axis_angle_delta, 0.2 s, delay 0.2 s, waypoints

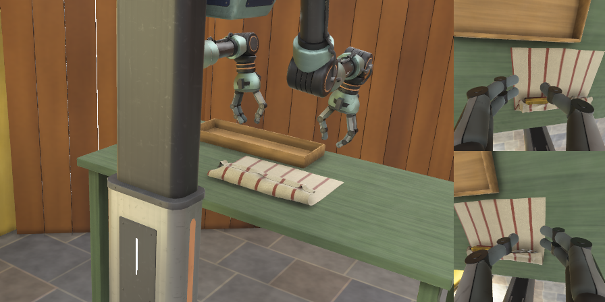R 521 -145 152, 0 16 -99, 0 -99 -16, 35, tips 0 -26 145, 12 26 147, -12 25 147. L 521 141 152, 0 -17 -99, 0 -99 17, 34, tips 0 26 145, 12 -25 147, -12 -25 147. Base. Camera -994 -733 660, 80 50 -34, 55 -83 6

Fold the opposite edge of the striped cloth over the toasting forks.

right position: -0.2 0.0 0.1; rotation: 0.18 -0.98 -0.01 0.2; gripper: 3.5; thumb: 0.0 0.0 0.0; index: 0.0 0.1 0.0; middle: 0.0 0.0 0.0
left position: -0.1 0.0 0.1; rotation: 0.74 -0.60 0.29 0.2; gripper: 3.5; thumb: 0.0 0.0 0.0; index: 0.0 0.0 0.0; middle: 0.0 -0.1 0.0
base: 1.7 0.1 0.1
